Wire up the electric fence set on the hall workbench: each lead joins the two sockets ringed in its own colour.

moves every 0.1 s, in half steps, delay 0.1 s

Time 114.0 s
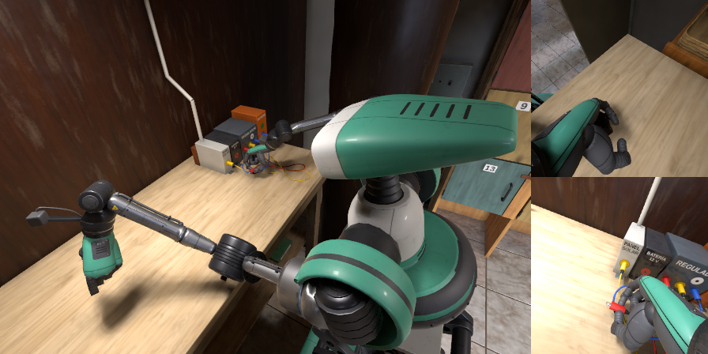C537 R477659472477594475425500567001t517535606i519557608m507545563r490542556l478541552e592605473 L383640342442580516458453578014t517474607i517432608m506457574r490460566l479461560e470637349

R513480513497556503500
R510490512498558504500
R507492512500560503500
R505494512500560503500
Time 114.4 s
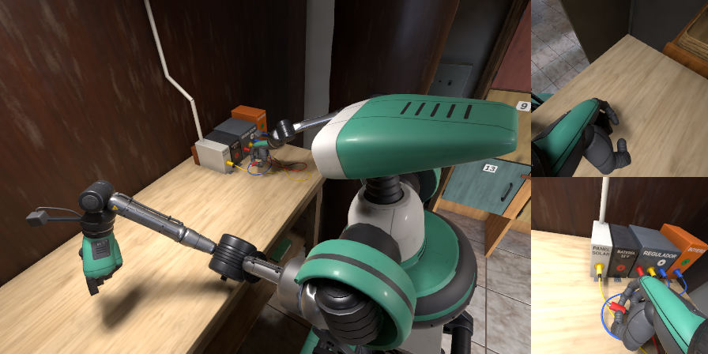C537 R479656476466593486461500592001t517535606i519557608m507545563r490542556l478542551e590603473 L383640342442580516458453578014t517474607i517432608m506457574r490460566l479461560e470637349

R502496512498558504500
R502500512499558506500e449482498
R500500513501558504500
R497500513501558504500
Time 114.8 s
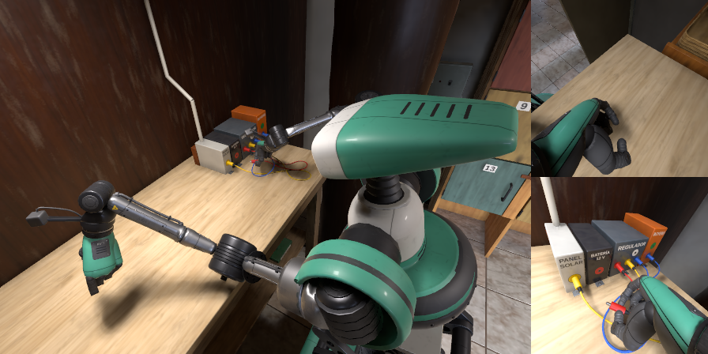C537 R479656479460591502504500600001t517535606i519557608m507545563r490542556l478542551e580600472 L383640342442580516458453578014t517474607i517432608m506457574r490460566l479461560e470637349

R496502514501558504500
R491506515503556503500
R488506517503552503500
R484510518501538502500
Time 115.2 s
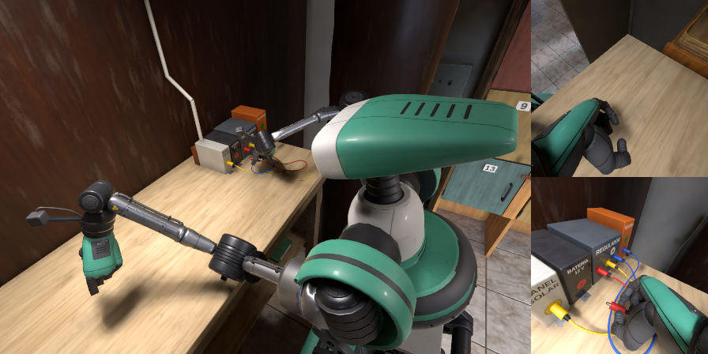C537 R478657483461590519544500590001t517535606i519557608m507545563r490542556l478542551e566600470 L383640342442580516458453578014t517474607i517432608m506457574r490460566l479461560e471637349

R481510518501524502500
R488508510
R497502503500502500500
hold
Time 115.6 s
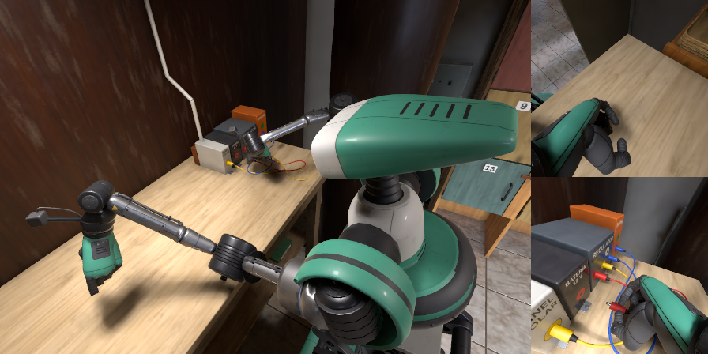C537 R475658486463590524554500584001t517535606i519557608m507545563r490542556l478542551e560601468 L383640342442580516458453578014t517474607i517432608m506457574r490460566l479461560e470637349

hold
R488500507499500498500
R474502516496500495500
R464502522496498493500
R462500523496498493500
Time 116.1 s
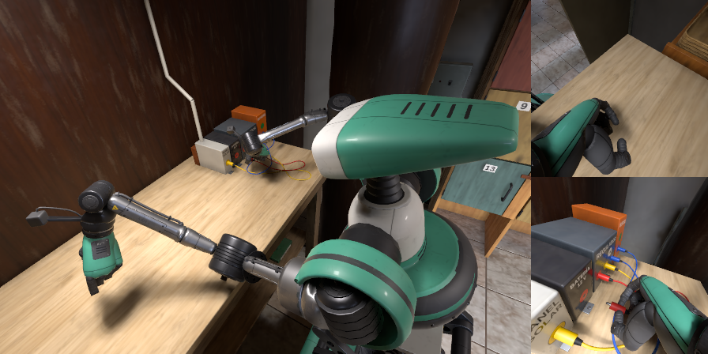C537 R472659488465591522554500584001t517535606i519557608m507545563r490542556l478542551e556601466 L383640342442580516458453578014t517474607i517432608m506457574r490460566l479461560e471637349

R468498518496500495500
R477498513
R489498509
hold
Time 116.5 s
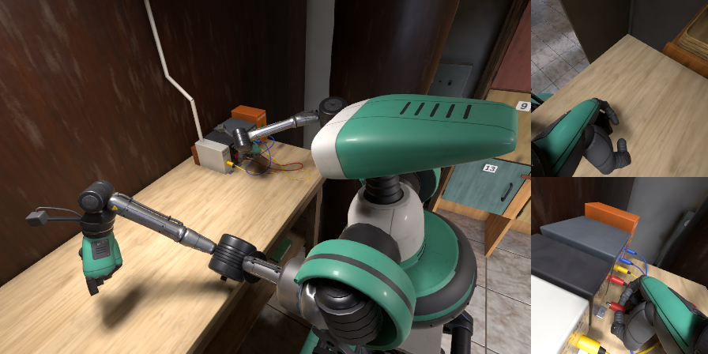C537 R465659492468593520553500584001t517535606i519557608m507545563r490542556l478542551e551602464 L383640342442580516458453578014t517474607i517432608m506457574r490460566l479461560e470637349

hold
hold
R497500503
R491500505
R489500506
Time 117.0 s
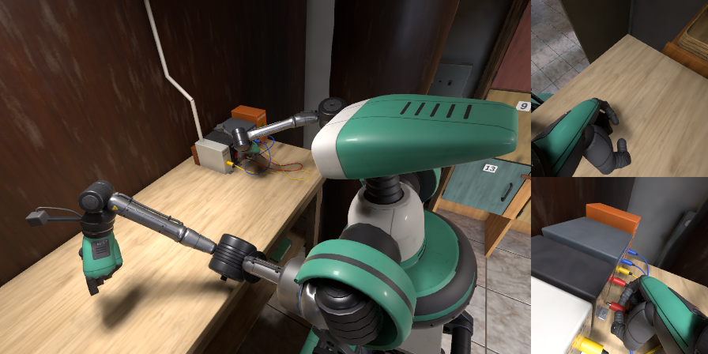C537 R465659493468593520553500585001t517535606i519557608m507545563r490542556l478542551e550602464 L383640342442580516458453578014t517474607i517432608m506457574r490460566l479461560e470637349

R491498505
R491498505500498500500
R488500505
hold
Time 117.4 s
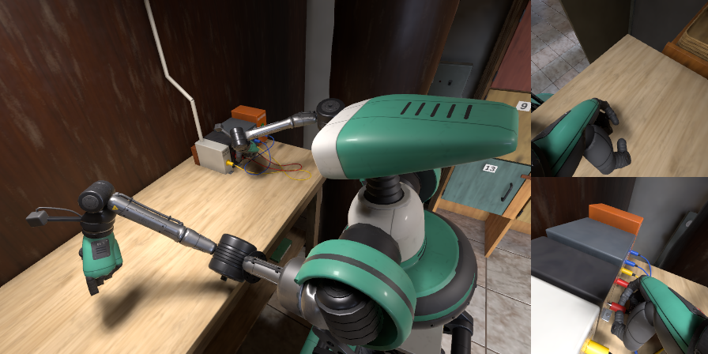C537 R463659494468593520553500585001t517535606i519557608m507545563r490542556l478542551e549603463 L383640342442580516458453578014t517474607i517432608m506457574r490460566l479461560e471637349

R493498501
hold
hold
R488496502
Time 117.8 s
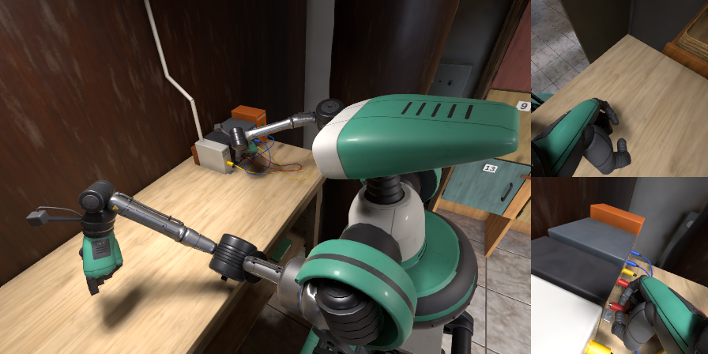C537 R463659494468593520553500585001t517535606i518557608m507545563r490542556l478542551e548603463 L384640342442580516458453578014t517474607i517432608m506457574r490460566l479461560e471637349

R486496501
R483498501
R480498501
R478500502
